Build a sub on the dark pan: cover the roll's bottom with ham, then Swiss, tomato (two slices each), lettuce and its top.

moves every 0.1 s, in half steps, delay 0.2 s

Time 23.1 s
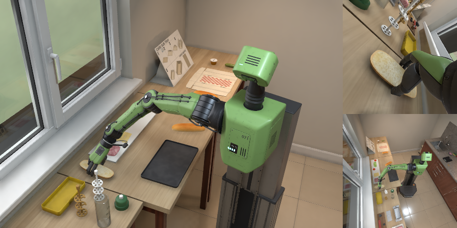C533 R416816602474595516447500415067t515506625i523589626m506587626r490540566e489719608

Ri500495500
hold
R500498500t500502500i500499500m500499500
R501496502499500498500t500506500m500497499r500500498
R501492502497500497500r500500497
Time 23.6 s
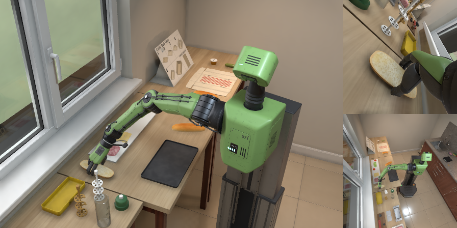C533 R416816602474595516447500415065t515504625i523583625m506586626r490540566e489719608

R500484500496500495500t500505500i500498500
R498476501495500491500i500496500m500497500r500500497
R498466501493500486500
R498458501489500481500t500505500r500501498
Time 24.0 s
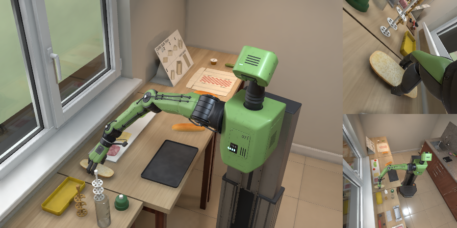C533 R416815602476596514447500415062t515507625i524584625m506585625r490540563e488718608

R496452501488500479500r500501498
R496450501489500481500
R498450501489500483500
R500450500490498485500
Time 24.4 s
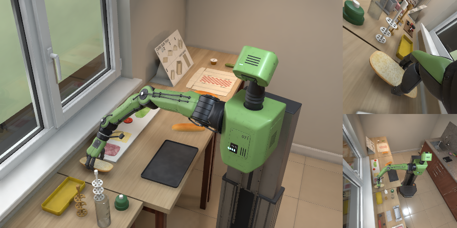C533 R416807602487599508447500415061t515507625i524582626m506584625r490541560e484712606

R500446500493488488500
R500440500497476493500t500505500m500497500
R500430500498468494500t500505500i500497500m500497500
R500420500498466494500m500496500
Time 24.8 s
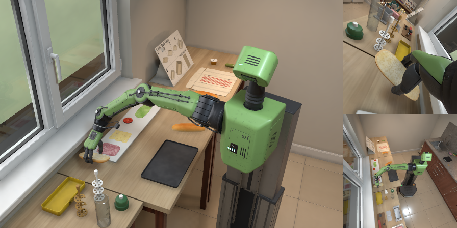C533 R415798602498600501449500414058t515509625i524581626m506583625r490541560e480708604

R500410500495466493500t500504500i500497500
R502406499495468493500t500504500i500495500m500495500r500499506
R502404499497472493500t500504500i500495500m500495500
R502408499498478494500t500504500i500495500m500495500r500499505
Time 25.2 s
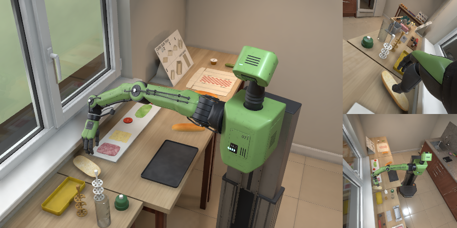C533 R415780603503600499472499404048t515515625i524578626m506578625r490541560e476703600

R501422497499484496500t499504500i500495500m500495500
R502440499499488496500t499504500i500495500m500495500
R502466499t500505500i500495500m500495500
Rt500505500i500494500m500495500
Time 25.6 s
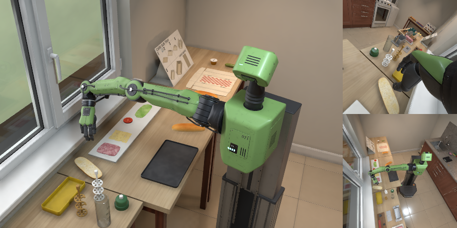C533 R415762603506600497488498401037t515520625i524571626m506572625r490540566e472699595

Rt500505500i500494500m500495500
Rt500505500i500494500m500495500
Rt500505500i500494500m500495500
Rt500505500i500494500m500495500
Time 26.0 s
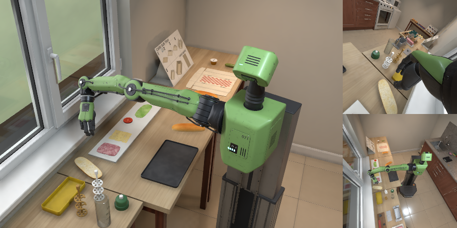C533 R415758603508600497491498400025t515525625i524564626m506566625r490540566e471698594

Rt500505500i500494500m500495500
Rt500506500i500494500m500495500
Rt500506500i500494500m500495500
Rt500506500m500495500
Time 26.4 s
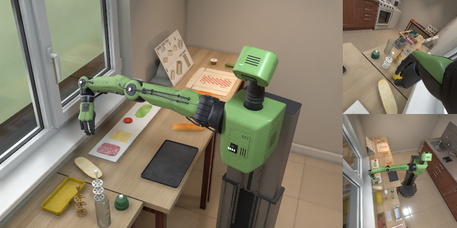C533 R415758603508600497491498400012t515531625i524557626m506560625r490540566e471698594

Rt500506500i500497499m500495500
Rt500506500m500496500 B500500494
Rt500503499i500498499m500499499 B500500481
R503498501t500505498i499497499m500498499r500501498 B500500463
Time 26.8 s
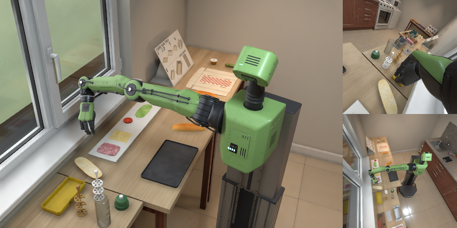C533 R415758603508600497491498400000t515538625i524551626m506553625r490540566e471698594

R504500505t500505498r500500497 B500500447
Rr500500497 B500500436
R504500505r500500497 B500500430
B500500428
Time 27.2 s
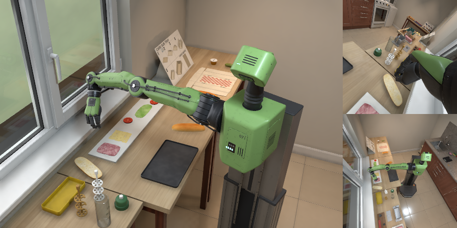C533 R422758618508600497482498402000t515541624i524550625m506551625r490541564e477698605

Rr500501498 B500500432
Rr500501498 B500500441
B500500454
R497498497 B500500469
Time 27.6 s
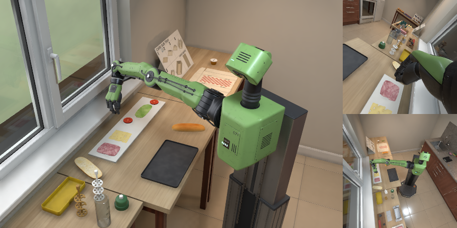C533 R442758650507600495462498407000t515542624i524550625m506551625r490541561e493698625

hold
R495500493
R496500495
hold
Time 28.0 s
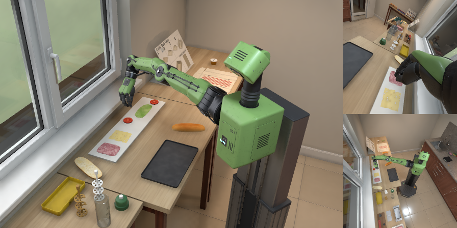C533 R454758663506600494453498412000t515542624i524550625m506551625r490542560e502698634

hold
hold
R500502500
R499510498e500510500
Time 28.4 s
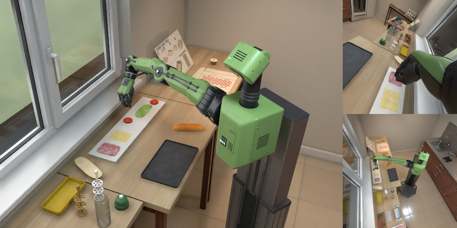C533 R453758662506600495454498411000t515542624i524550625m506551625r490542560e502698634

R499522498e500524500
R500534500e500536500
R501544502e500542500
R500552500e503546501
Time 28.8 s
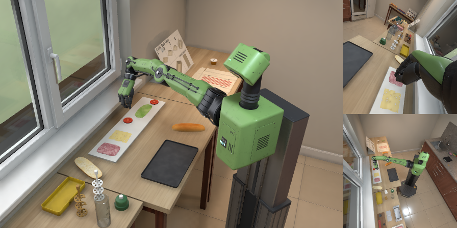C533 R453760662506600495454498411000t515542624i524550625m506551625r490542560e502700634

R500554500e503548501
R500552500e501548502
R500548500e500546500
R500548500e500546500
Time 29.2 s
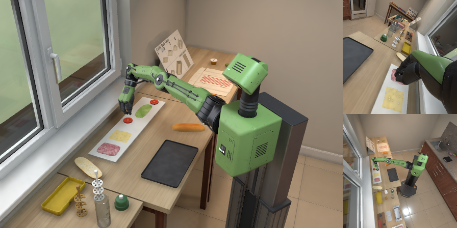C533 R453770662506600495454498411000t515542624i524550625m506551625r490542560e502709634

R500546500e500546500
R500544500e500546500
R500546500e500546500
R499546498e500546500
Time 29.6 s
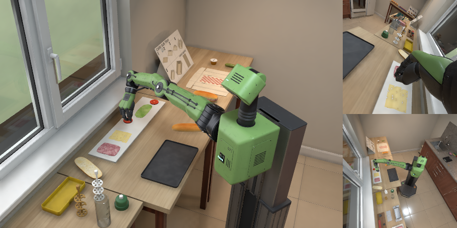C533 R453779662506600495454498411000t515542624i524550625m506551625r490542560e502719634

R500548500e500546500
R500546500e500546500
R500548500e500546500
R500546500e500546500
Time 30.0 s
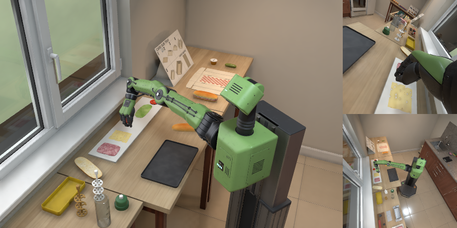C533 R453789662506600495454498411000t515542624i524550625m506551625r490542560e502729634

R500546500e500546500
R500540500e500546500
R500532500e497542499
R500520500e497528499
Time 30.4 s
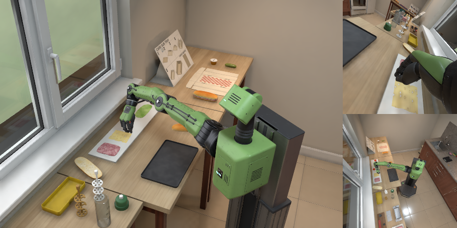C533 R453800662506600495454498411000t515542624i524550625m506551625r490542560e502739634

hold
hold
R499496496
R492476490494500502500t500498500i501504501m500505501r500500501
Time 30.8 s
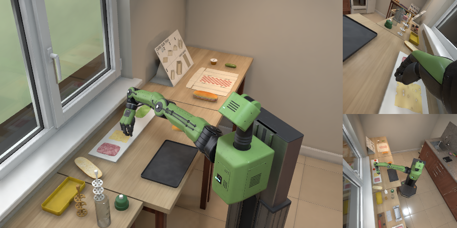C533 R453805662506600495454498411000t515542624i524550625m506551625r490542560e501745634

R481456477489498504500t500477504i503522504m501525504r500499503
R465452453481496507500t500456501i504542502m501544501r500499505
R451464431476496511500t500455499i499543499m500543499r500499505
R441478415473494514500i498530496
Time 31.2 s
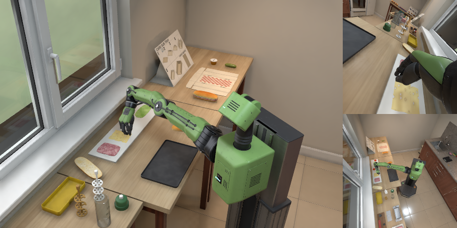C533 R451800660505599491454494411007t515536626i525557627m506559627r490541561e500744633

R437488411474494516500i497513497
R438492408482492513500m500503499
R439494405488492509500
R439498401501490504500
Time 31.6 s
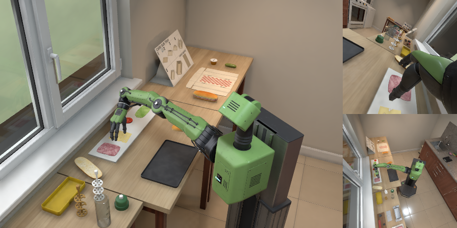C533 R439794644497596474459475412094t515492624i525601626m506602626r490540566e498741632

R439500399514490497500
R440504397525488493500
R445508393531490493500
R451516399530492495500
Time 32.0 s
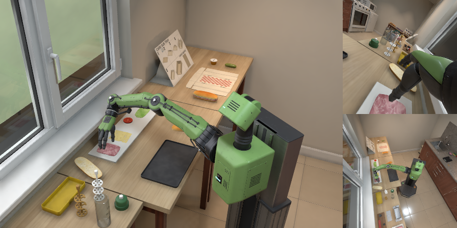C533 R427794624496596473466474410096t515491624i524602625m506602625r490540566e494735628

R460526410529494498500
R476536441523498500500
R488542468517502500500
R496530489509504501500
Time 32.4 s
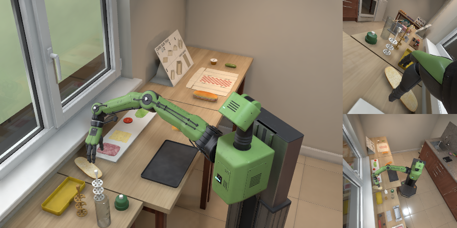C533 R417796606502600492471493405096t515491624i524602625m506602625r490540566e484724617

hold
hold
hold
R491508504501510504500t500506500i500495500m500495500
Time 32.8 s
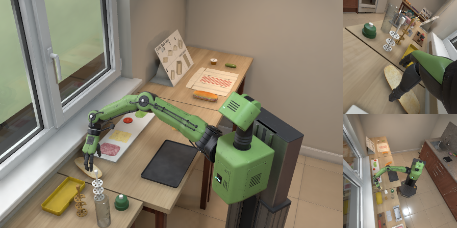C533 R415803600502600502470503405096t515491624i524602625m506602625r490540566e482723613

R483518506503518507500
R478522508504522509500t500505500i500496500m500495500
R478522508504524509500t500504501
R479520508504524509500t500511501i500495501m500494500r500500498
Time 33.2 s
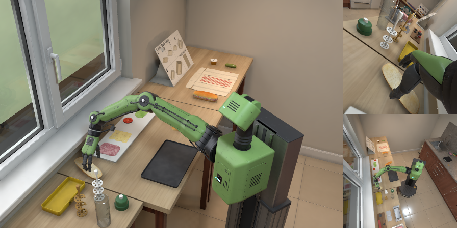C533 R413805601499600503462503407085t515497624i524597625m506598625r490540566e482724614

R483520506501522508500t500501500i500499500m500499500r500500501
R485518506501522508500t500497499r500500501
R484520508503522507500
R481524507503528507500
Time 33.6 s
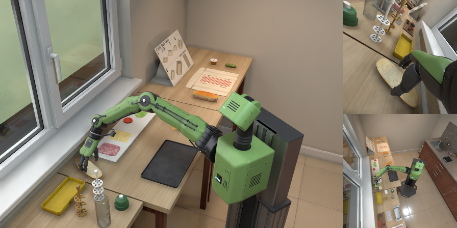C533 R409809602495600505449502414075t515504625i524594626m506594625r490540565e483725616

R483528506503530507500
R489526504503526507500
R496520501502516506500
R500512500501508502500
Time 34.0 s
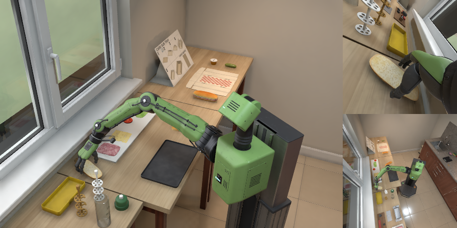C533 R405814604491599509432500427082t515498624i524595626m506596625r490540566e484726617

hold
hold
hold
Rt500506500i500496500m500495500
hold
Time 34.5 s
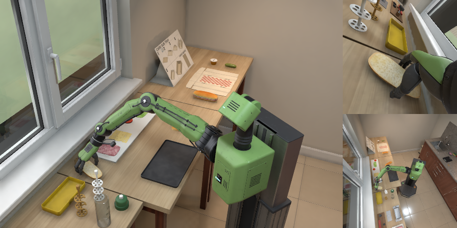C533 R405816604490599510428500431082t515498624i524595626m506596625r490540566e484726617

Rt500506500i500496500m500495500
Rt500506500i500496500m500495500
Rt500506500i500496500m500495500
Rt500505500i500496500m500495500
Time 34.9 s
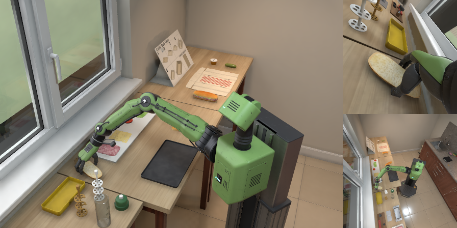C533 R405816604490599510428500431071t515505624i524591626m506590625r490540566e484726617

Rt500501500i500496500m500495500
Ri500495500m500501500
Rm500501500
R499498498t500503500i500501500m500499500
Rt500507500i500499500m500496500r500500498
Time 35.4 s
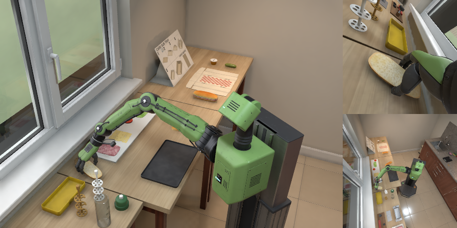C533 R405816604490599510428500431064t515507624i524585626m506586626r490540566e484726617

R500496500500498500500r500500497
R500490500499492498500i500497500r500500497
R502482499499486496500m500496499r500500497
R507478497499480496500r500500497
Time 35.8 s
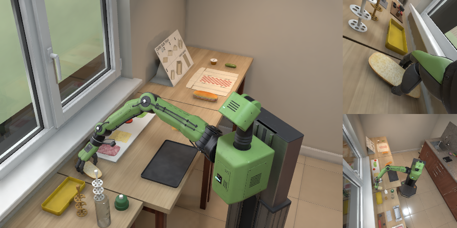C533 R405816604490599510428500430062t515509624i524586625m506586626r490540564e484726617

R512478493498476494500r500501498
R514476493497476493500
R517476494497476493500
R519476493497474493500t501506500i499497500m500497500r500500499
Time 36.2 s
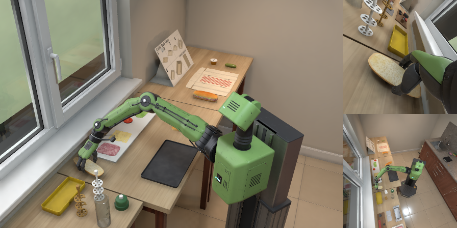C533 R406812604492599508438501422060t515509624i524585626m506585625r490541561e484725616

R522476490497472493500
R524476489496472491500
R526474490496472489500
R526474490498474488500
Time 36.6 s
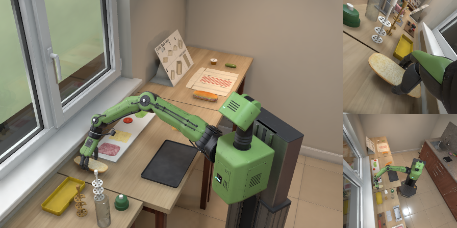C533 R410807602496600505454502411059t515510624i523584626m506584625r490541560e483724615

R522474490498478490500
R520474490496480491500
R521474492496482491500
R517478494499486492500t499504500i500498500
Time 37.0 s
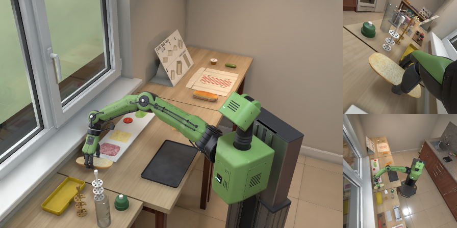C533 R415802600502600502471503404058t516511624i523584626m506584625r490541560e481723613

R509488496500492494500
R504496499499498498500
Rt500505500i500497500m500497500
hold
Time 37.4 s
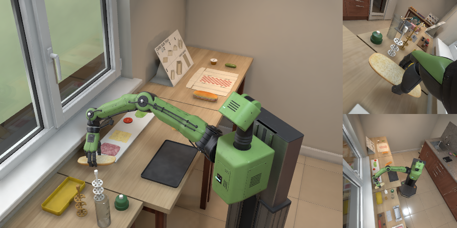C533 R418798599507600501481503402058t515511624i523584626m506584625r490541560e480722611

R500498500
R499490498e499490498
R499478498e499478498
R502466499e500466500
